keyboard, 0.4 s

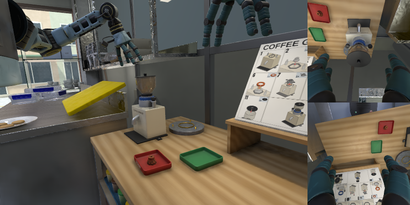R 176 -64 400, 0 100 0, -36 0 93, 112, tips 19 -66 131, 19 66 131, -19 66 131, -19 -66 131. L -105 -47 825, 30 93 18, -51 0 86, 112, tips 19 73 128, 19 -73 127, -19 -73 127, -19 73 127. Base. Camera 324, -1 18 98, 100 6 0

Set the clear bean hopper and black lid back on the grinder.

R> a1 s1 L> a67 r6 s40
